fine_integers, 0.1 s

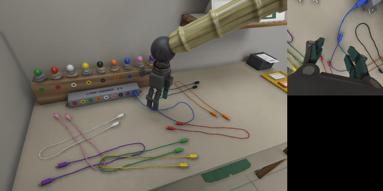R 650 -484 888, -1 0 -100, 16 -99 0, 72. Base. Camera 371 -55 1351, 48 -58 -66, -75 -66 4
65020,-48421,88779,31274,2468,-88,7154,0,0,0

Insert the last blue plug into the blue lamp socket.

65256,-48712,87926,31302,2196,-91,3155,9,0,-1
